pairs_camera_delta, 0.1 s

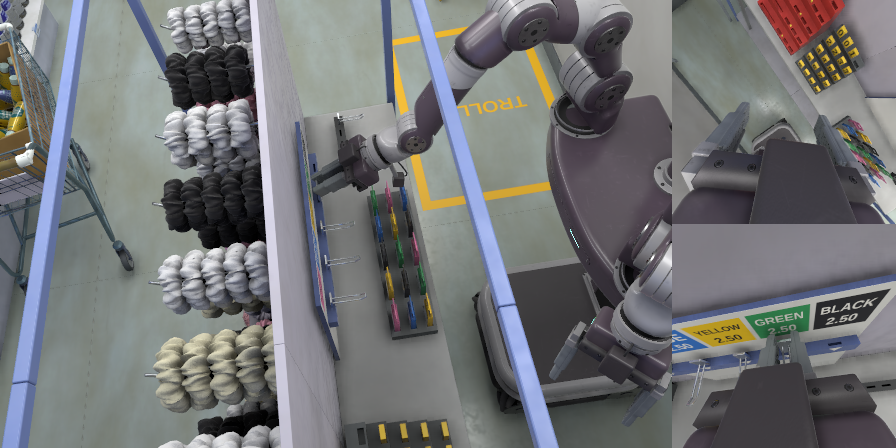R -31 -81 1216, -79 40 46, -12 -85 52, 20. L 352 227 818, -14 74 66, -78 -49 39, 94. Base. Camera 1246, -12 -50 -86

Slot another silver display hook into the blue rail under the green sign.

R: position x=+0 y=-1 z=+2 rotation rx=+0.0 ry=+0.0 rz=+0.1 grip=-8 | L: position x=+0 y=+0 z=+0
